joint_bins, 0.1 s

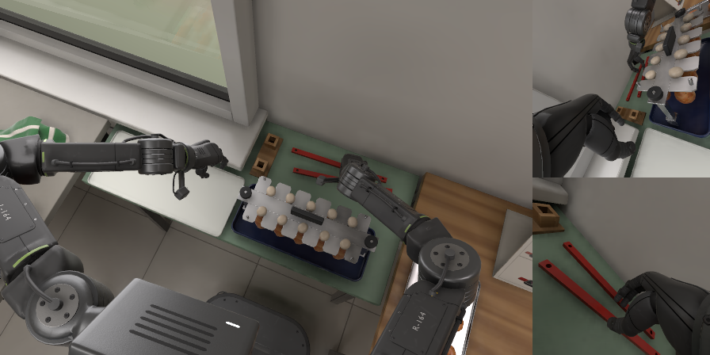R joints 74 22 -114 72 45 -39 73, 601 -94 805, -6 -1 -100, 99 15 -6, 25, tips 13 21 105, 20 58 106, 5 58 105, -8 34 56, -18 33 50. L joints 85 71 -109 127 51 -39 37, 436 203 946, 0 -1 -100, -82 58 0, 18, tips 12 -18 104, 13 -61 105, 6 -37 62, -8 -34 56, -18 -33 50. Torso joints 780. Base. Camera 160 -64 1839, 32 15 -93, 38 -92 -2

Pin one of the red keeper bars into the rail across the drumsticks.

124 126 128 122 125 131 129 78 128 128 128 128 128 128 128 128 128 128 128 128 128 128 128 128 128 128 128 128 128 128 57 128 128 128 128 128 128 128 128 128 128 128 128 128 128 128 128 128 128 128
